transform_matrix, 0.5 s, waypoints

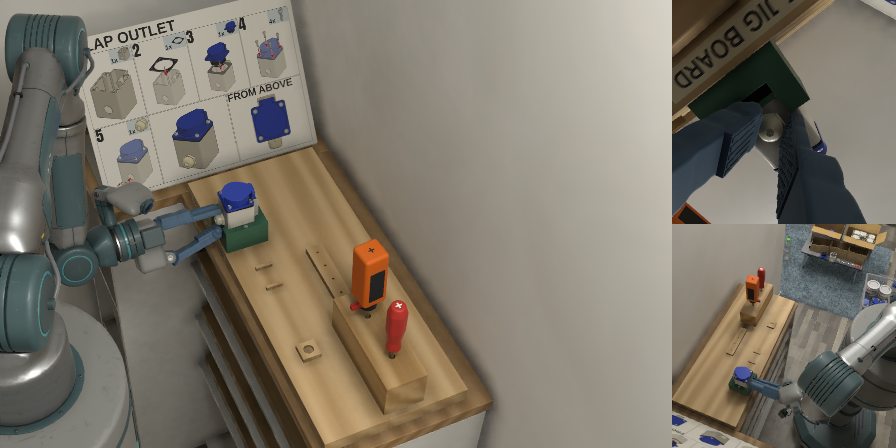R 463 227 86, 99 -16 -1, 10 60 79, 19. Base. Camera -154 -936 1503, 41 54 -74, 82 -57 4
matrix: 0.123 0.102 0.987 0.463 0.784 0.600 -0.160 0.227 -0.608 0.794 -0.006 0.086; gripper: 0.019
base: 0.000 0.000 0.000

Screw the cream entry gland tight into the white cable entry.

matrix: 0.162 0.013 0.987 0.463 0.987 0.003 -0.162 0.220 -0.005 1.000 -0.012 0.088; gripper: 0.014
